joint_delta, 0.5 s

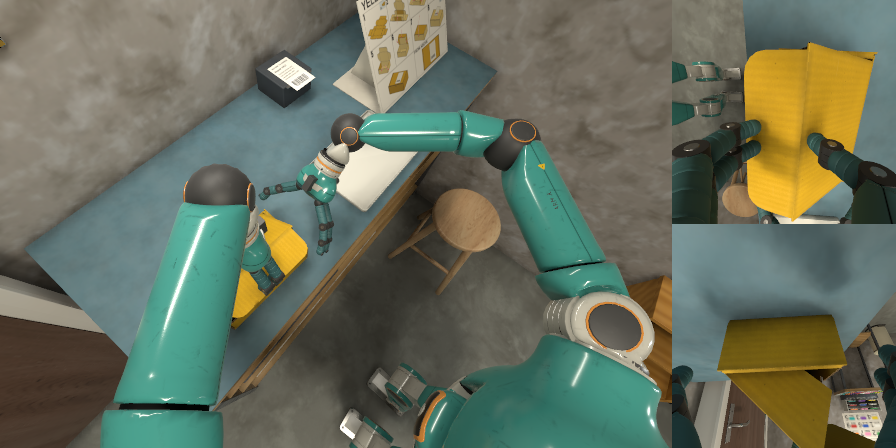R joints 103 68 -81 83 135 -57 -155, 591 -126 921, 4 69 -72, -100 6 0, 126, tips 0 -93 133, 12 92 135, -12 92 135. L joints 140 34 -105 65 128 -86 -131, 551 10 1007, -7 2 -100, 100 -5 -7, 45, tips 0 32 145, 12 -30 147, -12 -30 147. Torso joints 406. Base. Camera 385 80 1552, 19 -39 -90, -78 -62 11

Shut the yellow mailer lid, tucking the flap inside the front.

R489472493501484533511500t500507505i500491506m500492506 L500500500501500500500499t500499500i500501500m500500499 B500500500
